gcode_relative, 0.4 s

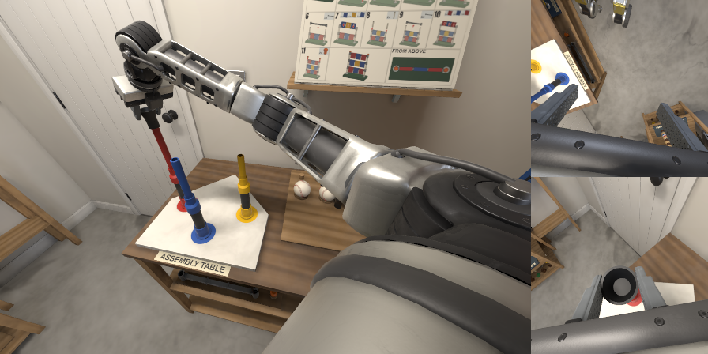R 694 -156 407, 66 7 -75, 10 -100 0, 43. L 290 178 570, 0 0 -100, 0 100 0, 110. Base. Head -43 40. Camera 99 -57 588, 56 -52 -64, -68 -73 0

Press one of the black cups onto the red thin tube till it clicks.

T1 G91 G1 X0.0 Y-0.2 Z0.5 A0.0 B0.0 C0.0 S33.6
